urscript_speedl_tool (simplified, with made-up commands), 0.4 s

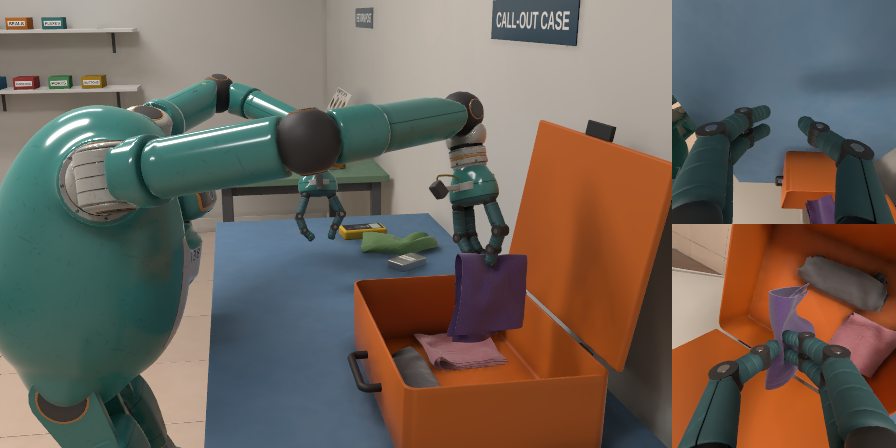R 235 375 1128, 15 94 -31, -55 34 76, 0, tips 0 -12 146, 12 5 146, -12 5 146. L -39 485 1644, 6 94 -34, 99 -1 15, 30, tips 0 24 146, 12 -23 147, -12 -23 146. Base. Camera 1419, 0 27 96, 100 1 0

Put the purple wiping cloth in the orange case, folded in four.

right: speedl(in_tool([0.005, -0.049, 0.095, 0.10, 0.03, 0.56]), a=5)
right: rq_move(255)
right: set_thumb([0.000, 0.000, 0.000])
right: set_index([0.000, 0.000, 0.000])
right: set_middle([0.000, 0.000, 0.000])
left: speedl(in_tool([0.000, 0.000, 0.000, 0.00, 0.00, 0.00]), a=5)
left: rq_move(193)
left: set_thumb([0.000, 0.000, 0.000])
left: set_index([0.000, 0.000, 0.000])
left: set_middle([0.000, 0.000, 0.000])
set_base([0.000, 0.000, 0.000])
